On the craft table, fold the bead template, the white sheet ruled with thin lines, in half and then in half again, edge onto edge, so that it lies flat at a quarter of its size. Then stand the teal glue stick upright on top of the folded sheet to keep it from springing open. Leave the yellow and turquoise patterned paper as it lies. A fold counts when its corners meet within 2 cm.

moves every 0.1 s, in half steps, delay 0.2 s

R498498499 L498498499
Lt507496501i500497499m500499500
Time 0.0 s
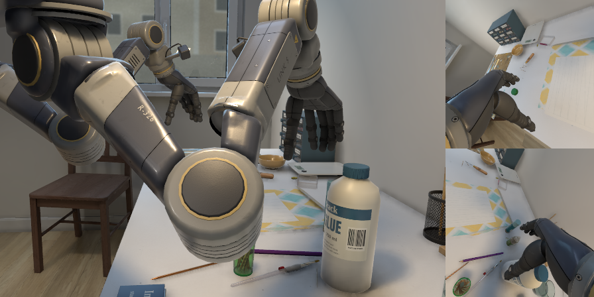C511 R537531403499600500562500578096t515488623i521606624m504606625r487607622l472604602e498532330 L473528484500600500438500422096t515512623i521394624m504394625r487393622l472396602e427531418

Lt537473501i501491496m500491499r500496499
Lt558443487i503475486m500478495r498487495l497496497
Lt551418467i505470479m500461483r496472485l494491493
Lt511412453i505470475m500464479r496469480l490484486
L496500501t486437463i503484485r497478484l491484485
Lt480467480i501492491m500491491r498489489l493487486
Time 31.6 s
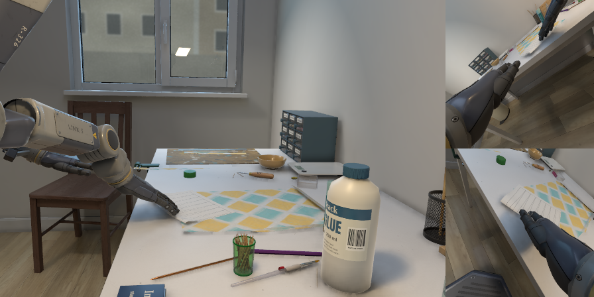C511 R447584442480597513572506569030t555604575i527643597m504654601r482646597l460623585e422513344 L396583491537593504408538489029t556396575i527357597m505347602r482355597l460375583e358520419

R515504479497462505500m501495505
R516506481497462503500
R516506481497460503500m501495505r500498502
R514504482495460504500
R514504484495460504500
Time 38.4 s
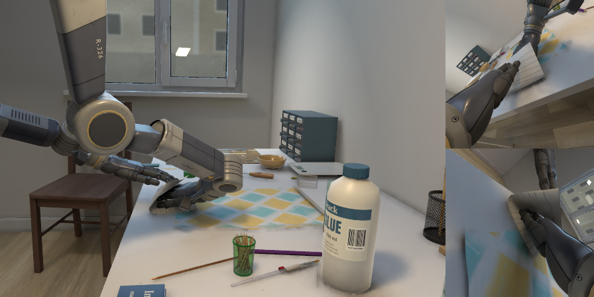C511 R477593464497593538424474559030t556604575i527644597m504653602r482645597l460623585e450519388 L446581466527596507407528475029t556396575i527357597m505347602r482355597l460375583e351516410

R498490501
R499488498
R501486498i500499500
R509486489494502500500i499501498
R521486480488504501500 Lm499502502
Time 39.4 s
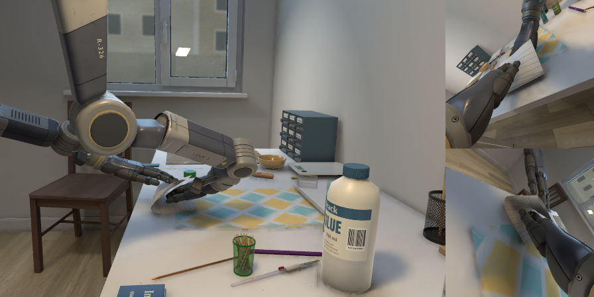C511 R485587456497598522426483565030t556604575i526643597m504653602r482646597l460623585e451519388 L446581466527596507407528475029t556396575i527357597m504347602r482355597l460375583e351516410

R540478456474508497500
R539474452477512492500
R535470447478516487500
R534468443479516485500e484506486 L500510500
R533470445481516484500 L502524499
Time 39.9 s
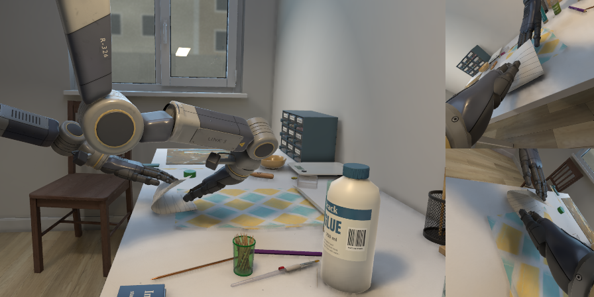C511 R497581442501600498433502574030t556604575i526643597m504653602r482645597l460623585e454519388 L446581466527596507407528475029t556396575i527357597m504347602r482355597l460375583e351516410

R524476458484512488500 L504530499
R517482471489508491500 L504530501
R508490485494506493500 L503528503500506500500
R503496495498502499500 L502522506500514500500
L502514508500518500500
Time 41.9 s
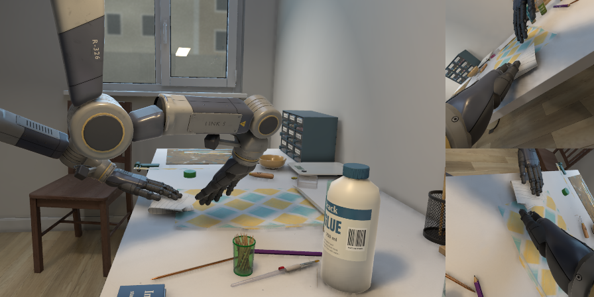C511 R505575431512598484440520577030t556604575i526643597m504653602r482645597l460623585e452519386 L447591468527596503405527488029t556396575i527357597m504347602r482355597l460375583e354520420

R503506526504468505500
R503506526504468505500
R503506526503468503500
R505506526503468503500
R505506528504470505500
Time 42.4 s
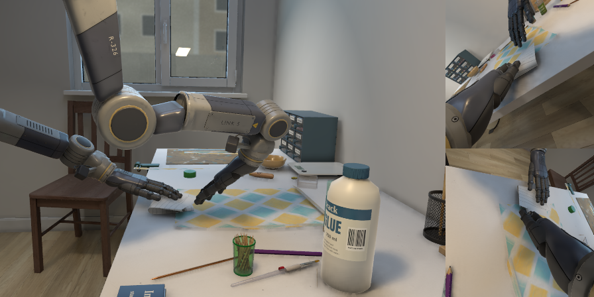C511 R506577438511599490421515559030t556604575i526643597m504653602r482645597l460623585e459516393 L447591468527596503405527488029t556396575i527357597m504347602r482355597l460375583e354520420

R504506528504470505500
R503508526504470505500
R501510525503472503500
R492514517502482501500
R486520508
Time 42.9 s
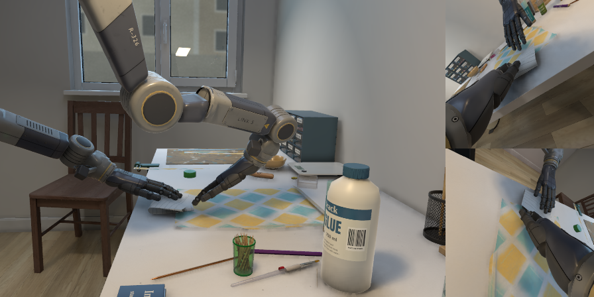C511 R508579446509600496406510533030t556604575i526643597m504653602r482645597l460623585e469510401 L447591468527596503405527488029t556396575i527357597m504347602r482355597l460375583e354520420

R486522502 L499504498501500496500
R492518500 L500510500502500491500
R496510499 L500512500502498491500
R498504499500498500500 L499510498502492491500
Rm500497503 L495508495501482496500
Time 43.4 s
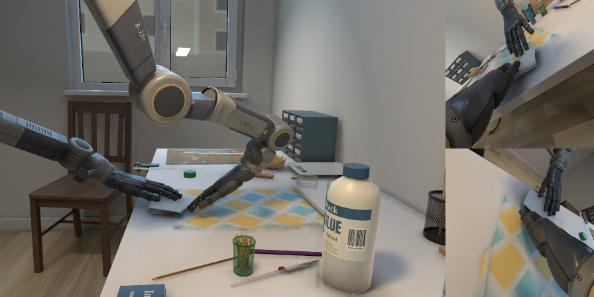C511 R505584449508600498404509526030t556604575i526643597m504655600r482645597l460623585e471508403 L448592468530595504406531488029t556396575i527357597m504347602r482355597l460375583e354520420

L492504494500476500500
Rm501496504 L493498491500476500500
L494498493502480499500t500500499
Rm501496505
L498500501500498500500
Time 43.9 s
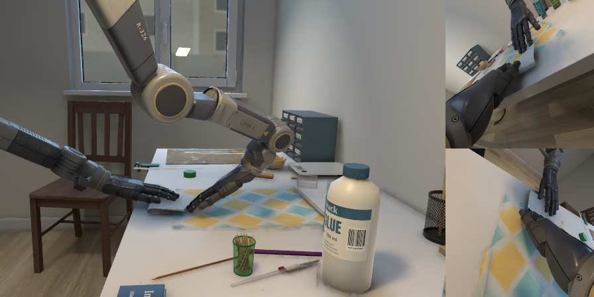C511 R505585449507600498403507525030t556604575i526643597m504655600r482645597l460623585e472508404 L447594467533594509410534473029t556396575i527357597m504347602r482355597l460375583e352518416

Rm502496505
Rm502495506 Lt500500501
R499502498 L499500498500498500500
L499500498500488500500
Rm501494506 L499500498500480500500
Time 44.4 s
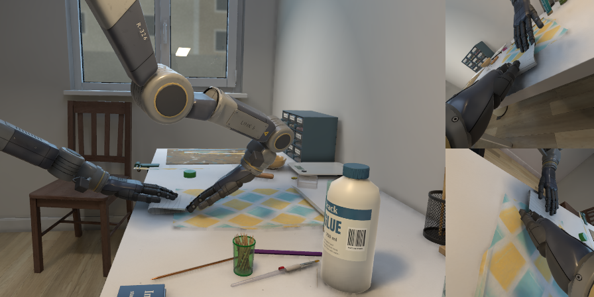C511 R505585449507600498403507525030t556604575i526643597m504655600r482645597l460623585e472508404 L447594467532594511411534469029t556396574i527357597m504347602r482355597l460375583e351518415

L501498498500476500500
Rm501494507 L502498499500476500500e484502519
L502500499
L502500499500496500500
Rm501494507
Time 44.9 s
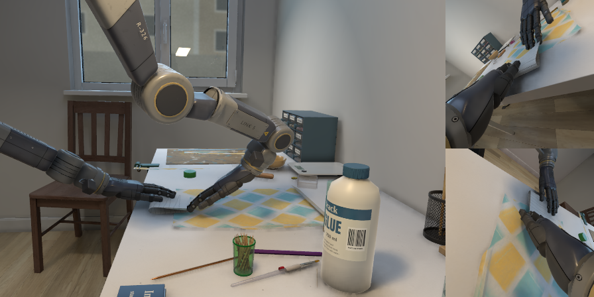C511 R505585449507600498403507525030t556604575i526643597m504654601r482645597l460623585e472507404 L447593467530594516418534454029t556396575i527357597m504347602r482355597l460375583e349518415

Rm501493507
L497500497
L492502494500492500500
L490502492500484500500
L489502491502482499500
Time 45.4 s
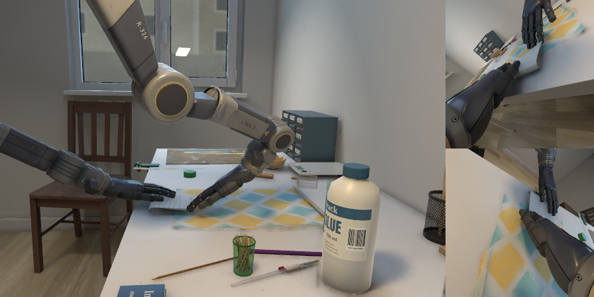C511 R505584449506600498403507525030t556604575i526643597m505654601r482645597l460623585e472507404 L447593467529594517419534451029t556396575i527357597m504347602r482355597l460375583e349518416

L489500491502480499500
L492500494
L497500497500496500500
hold
hold
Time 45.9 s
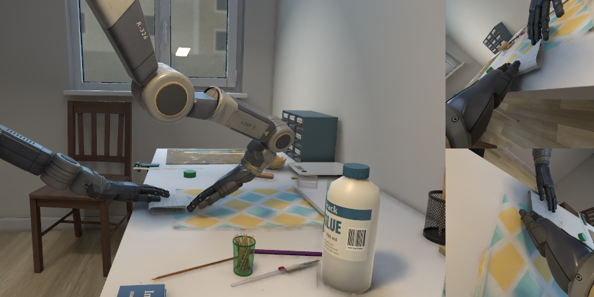C511 R505584449506600498403507525030t556604575i526643597m505654602r482645597l460623585e472507404 L444594465527594522427535441029t556396575i527357597m504347602r482355597l460375583e347517416

R501494498
R502486499
R502486506505500496500m500495505
R501490512512498497500m500498502
R502496522518496497500m499504496
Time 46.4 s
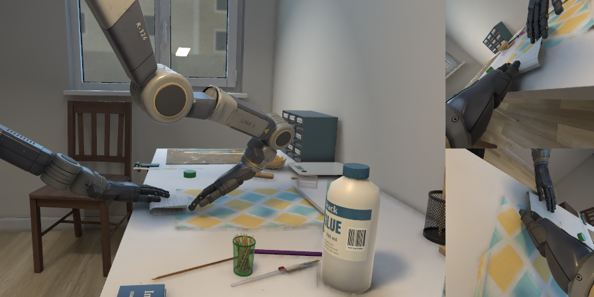C511 R506583450508600500403507525027t556604575i526643597m505648608r482645597l460623585e471508403 L445594465527594522427534441029t556396575i527357597m504347602r482355597l460375583e347517416

R504502528522496498500m499506494
R504506528524496498500
R502510524520496499500
R497514513512496499500
R497514505 L500500500
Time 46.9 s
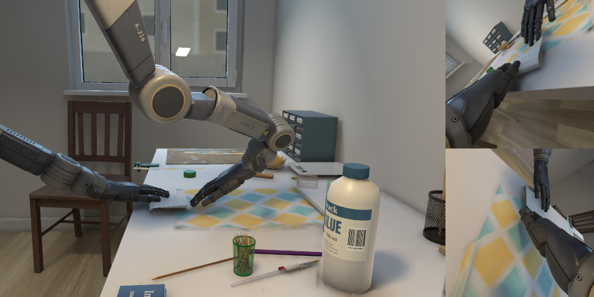C511 R507583457509598517403505523029t556604575i526643597m504653602r482645597l460623585e471508403 L444594465527594522427534441029t556396575i527357597m504347602r482355597l460375583e347517416

R496508499 L504500501500498500500
R498502499 L509500502
L511500501500498500500
R499500498500500500500 L511500501500496500500
L506500500
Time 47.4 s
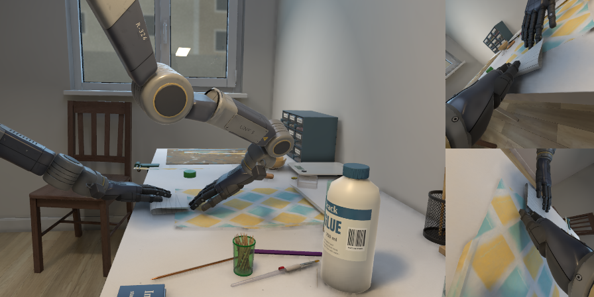C511 R506586458509597521402504522030t556604575i526643596m504654601r482645597l460623585e472507404 L446594465526594522428534440029t556396575i527357597m504347602r482355597l460375583e348518417

hold
hold
R498492499i501500501m501499501 Lt500500499
R497486497500502500500
R495490489501512502500
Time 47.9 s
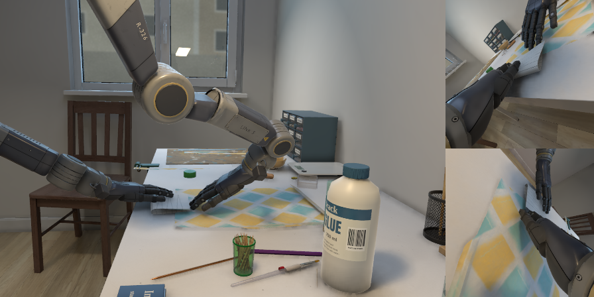C511 R506586458509597521402504522030t556604575i526643596m504654601r482645597l460623585e472507404 L447594465526594522429534438029t555396575i527357597m504347602r482355597l460375583e349518418

R491500482500522506500i500499500
R490506478500522506500
R493510481499518504500m499500500 Lt501500501
R495514489499510502500i500501499
R497514497 L498500499
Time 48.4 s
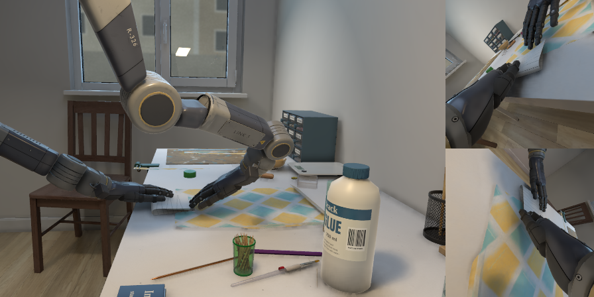C511 R505585454508598520406500535029t556604575i527643597m505653602r482645597l460623585e468511400 L447594465526594522429534438029t555396574i527357597m504347602r482355597l460375583e349518418

R498508501 L495500495500494500500
L490498492500486500500
Ri500499502m501499502 L490500492500482500500t499500500
R498502499499500498500m501498502 L492500492500482500500
Ri500498502
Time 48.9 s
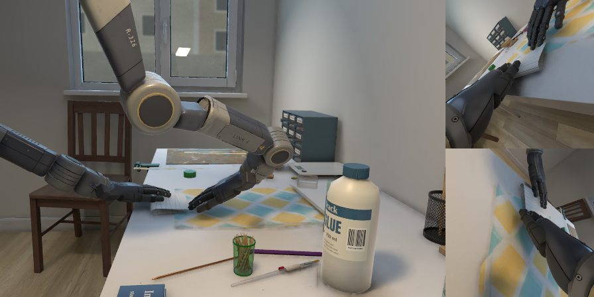C511 R504587453506598519408499538031t556604575i527645596m504655600r482645597l460623585e468511399 L446594464524594524433534434029t556396574i527357597m504347602r482355597l460375583e348518418

Rm501497503 L498498499500496500500
hold
R500502500
Ri501498502
Rm501497503 L499502498
L500506500504500499500
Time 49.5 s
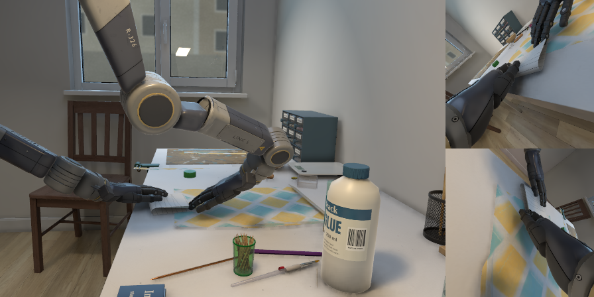C511 R504587453506598520408498538031t556604575i527644596m504654601r482645597l460623585e468511399 L445594464523594526438534429029t555396574i527357597m504347602r482355597l460375583e349518418

Ri500498503m501497504 L502510501505498496500
L505514503507498494500
Ri500497503 L505514503507498494500
L503514503507498494500
L501516504507500494500
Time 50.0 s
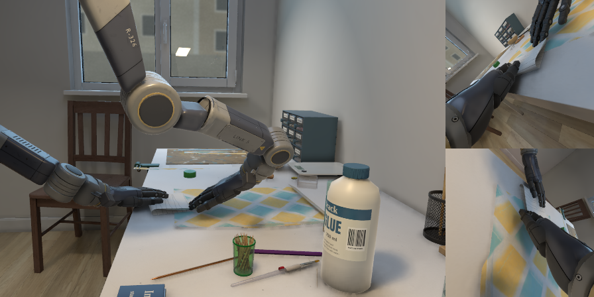C511 R504587453506598520408498538030t556604575i527644596m504654601r482645597l460623585e468511399 L446596465525592530440539430029t555396574i527357597m504347602r482355597l460375583e350519422

R502494499m501497504
R504482501
R502468501i501500501m500498502 Lt500501502
R498458499i500502499m499501499 Lt500501503
R477464485497506503500i500502498m499500499
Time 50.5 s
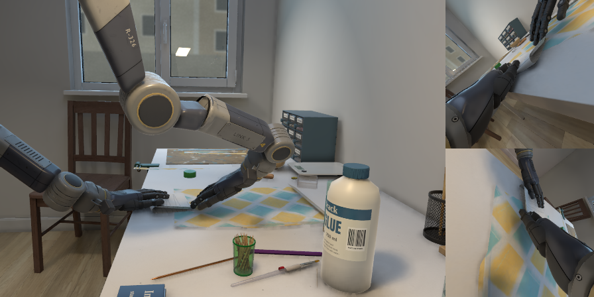C511 R505585454507598519408499538028t556604575i527641599m505651605r482645597l460623585e467511399 L447598465529590533442544431029t555395573i527357597m504347602r482355597l460375583e352520426

R456478475494512508500m499504495e455520479 Lt500501503
R441492466492514510500m500502497
R436502462491516513500m500502497 Lt498501502
R433506460490516515500 Lt497500502r500500501
R434506462492516515500
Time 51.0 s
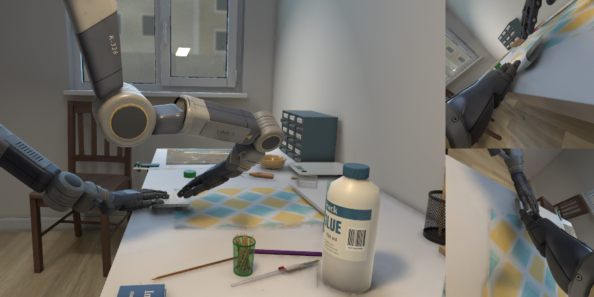C511 R495578448502599514411495546029t556604575i527643597m504653603r482645597l460623585e457516394 L447598465529590534442544432030t557397575i527357597m504347602r482355597l460375583e352520426

R439508465491516513500 Lr500500501
R446510471492512510500 Lt499500501
R466518482495508505500
R485526492499504502500 Lt498500500
R495530497 Lt500501500
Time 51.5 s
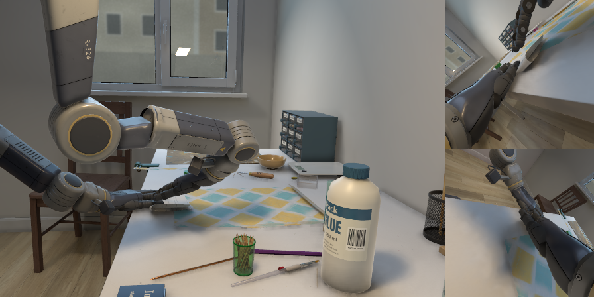C511 R478581438492599507420490559030t556604575i527643597m504653602r482645597l460623585e446521380 L447598465529590534442544432030t556397575i527357597m504347602r482354597l460375583e352520426

R498532499 Lt498500500
R500528500 Lr500501500
R500524500 Lt500500501
R500514500 Lr500501499
Rm499498503 Lt501500500r500501499
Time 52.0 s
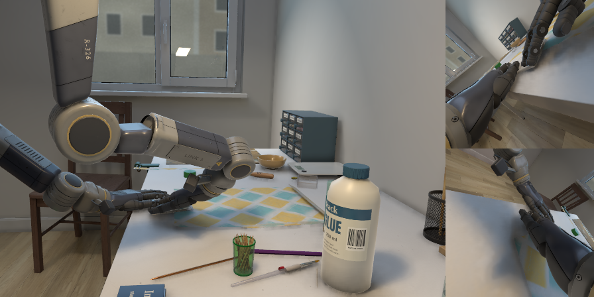C511 R477589438491599507420489559031t556604575i528645595m505654601r482645597l460623585e446521380 L447598466529590534442544431029t554396574i527357597m504347602r483355598l460375583e352520426

Ri498497503 Lr500501499
Ri498497504m499497504 Lt501500500r500501498
R498502499i498497504
R498490499m498496505 Lt500501500r500499495
R500476500i499497503 Lr500499496
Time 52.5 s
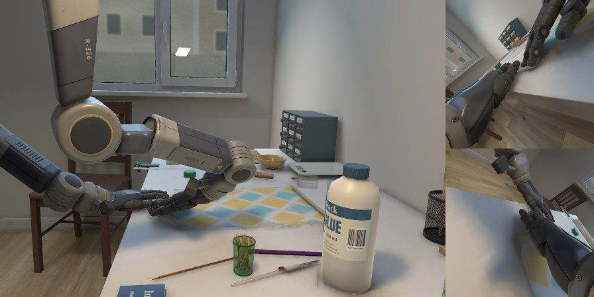C511 R478590438490599508420488559031t556604575i527644596m505655600r482645597l460623585e447521380 L447598465529590534442545432029t556396574i527357597m504346602r482355598l460375583e352520426

R502462499 Lr500498498
R504456499499504498500i501501499m501500500 Lt501501501r500497499
R521464500501514496500i501502498m501502498 Lt501501501r500501504
R539478500500524492500 Lt499500501m500501501r500500502
R550490501502530491500 Lt496499501r500503504
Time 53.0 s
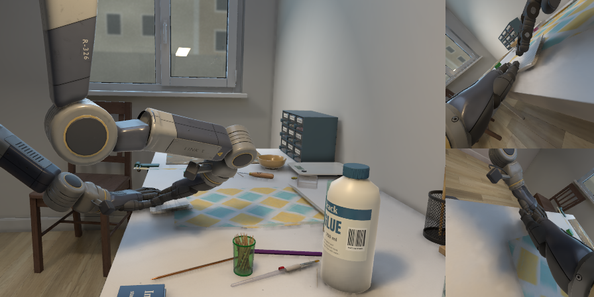C511 R479582438492599507422489561028t556604575i526642598m504652604r482645597l460623585e446521378 L447598466529590534442544431030t554396574i527356596m504346601r482352593l460375583e352520426

R552496500504534491500m500500499 Lt496499501i499500501r500501502
R552496500501534489500m500501499 Lt497499501
R552496502501532489500m500500499 Lm500501502
R552498502504532491500 Lt500500501i500501501r500501501
R552498502504532491500 Lm500502502
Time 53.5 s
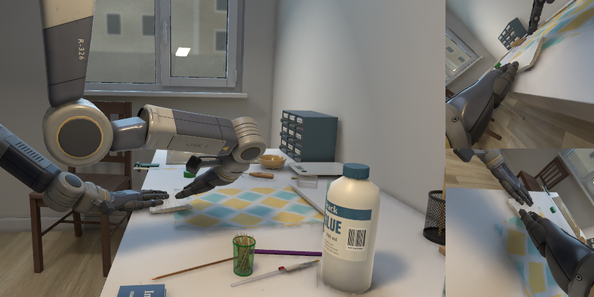C511 R495579438505599509445495584030t556604575i527643597m504654601r482645597l460623585e445521376 L447598465529590534442544432029t552395574i526356596m504346601r482354597l460375583e352520426

R552496502503532489500 Lm500502501
R551498503503530489500 Lt499500500m500502501
R542508501502526491500 Li501501500m500502502
R530518502500520494500 Lr500501501
R515524500501510496500 Lt500501500
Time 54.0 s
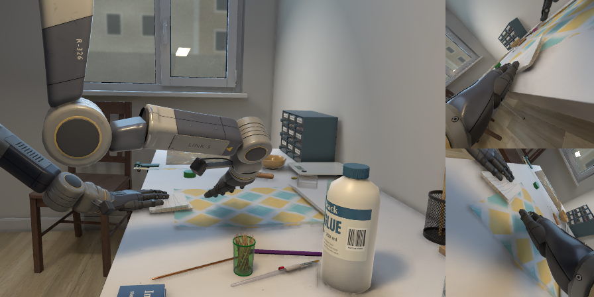C511 R509579439515598509469496595030t556604575i527643597m504653601r482645597l460623585e445521376 L447598465529590534442544432029t552395575i526356597m504347601r482355597l460375583e352520426

R504528499501504498500 Li500501501
R500528500
R500524500 Lt500500501
R505514495
R508504490
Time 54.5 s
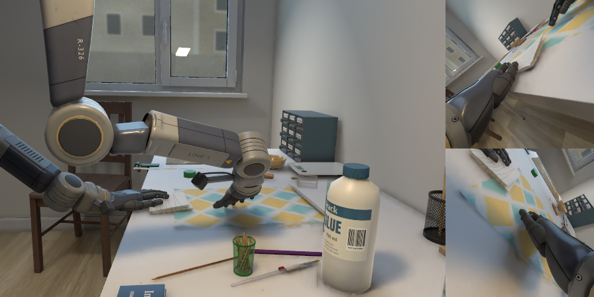C511 R512587439518598508477496597030t556604575i527643597m504653601r482645597l460623585e446521377 L447598465529590534442545432028t551395574i527357596m505347602r482355597l460375583e352520426

R510500485m500500501 Lt499500500i500501501
R512500484 Lt499500500
R513500486 Lm500502503
R511496489
R506484492m500499501 Lt499500500
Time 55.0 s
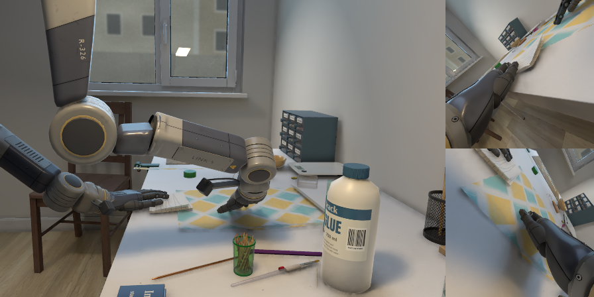C511 R515588436518598509477496597030t556604575i527644597m504654601r482645597l460623585e447521379 L447598465529590534442545432028t551395574i527357596m504347602r482355597l460375583e352520426

R501468498 Li500500502
R497454497497504503500
R496442493493510506500 Lt499499500
R492428488491520511500e489502499
R491418482487526514500e492500502
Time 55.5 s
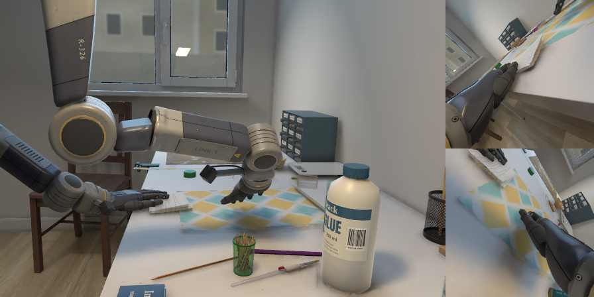C511 R516580434516598507479497598030t556604575i527643597m504653602r482645597l460623585e447521379 L447598465529589534442545432028t550395574i527356597m504346602r482355597l460375583e352520426

R491416482484528517500 Lt501501500i500501501
R491422482486526516500
R492438486489520513500 Lt501501501
R495458491492514508500 Lt499500501
R496478495495508505500
